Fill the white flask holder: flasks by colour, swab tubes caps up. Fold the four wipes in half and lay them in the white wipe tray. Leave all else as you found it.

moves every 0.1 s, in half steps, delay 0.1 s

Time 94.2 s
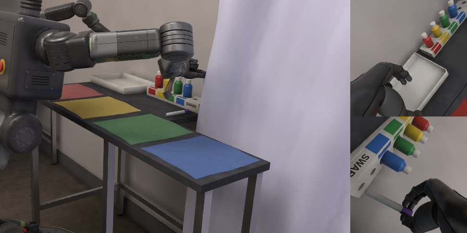C516 R536574656592518535464500593013t515534624i523561625m506561625r490543556l478542551e505531545 L429568718501600500407500465062t515492624i523415626m506414625r490460566l478461559e330542715

R495506497
R495504497
R495502497
R498500499
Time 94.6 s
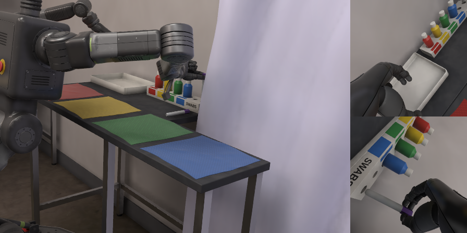C516 R534576656592518535464500593013t515534624i523561625m506561625r490543556l478542551e505532545 L429568718501600500407500465062t515492624i523415626m506414625r490460566l478461559e330542715

hold
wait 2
R499500498
R499502498
R499504498
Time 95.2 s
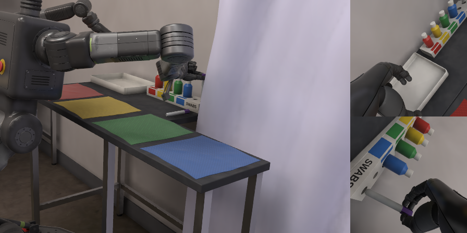C516 R534576656592518535464500593013t515534624i523561625m506561625r490543556l478542551e506533545 L429568718501600500407500465062t515492624i523415626m506414625r490460566l478461559e330542715

R499506498
R498506499
R498506499
R499506498
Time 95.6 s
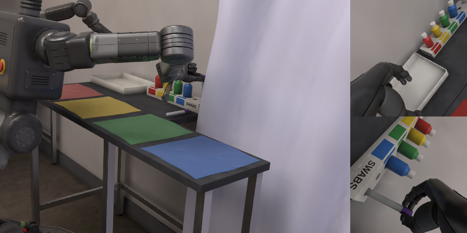C516 R534578656592518535464500593013t515534624i523561625m506561625r490543556l478542551e506534546 L429568718501600500407500465062t515492624i523415626m506414625r490460566l478461559e330542715

R499508498
R499508498
R499506498
R499506498
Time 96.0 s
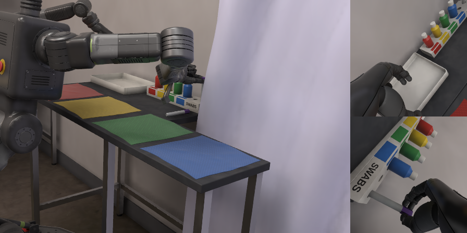C516 R534580656592518535464500593013t515534624i523561625m506561625r490543556l478542551e506535546 L429568718501600500407500465062t515492624i523415626m506414625r490460566l478461559e330542715

R497506497
R497508497
R499506498
R499506498
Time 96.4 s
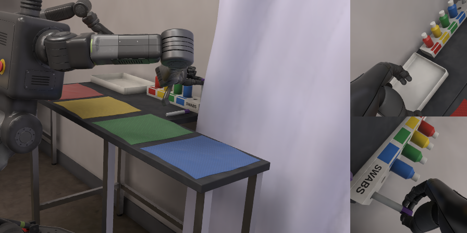C516 R534581656592518535464500593013t515534624i523561625m506561625r490543556l478542551e506536546 L429568718501600500407500465062t515492624i523415626m506414625r490460566l478461559e330542715

R499506498
R498508499
R499506498
hold
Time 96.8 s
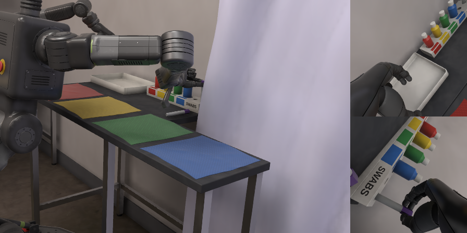C516 R534583656592518535464500593013t515534624i523561625m506561625r490543556l478542551e506538546 L429568718501600500407500464062t515492624i523415626m506414625r490460566l478461559e330542715

R499500498
hold
hold
Rt501509497i499495498m500496498
Rt500503499i500498499m500498499
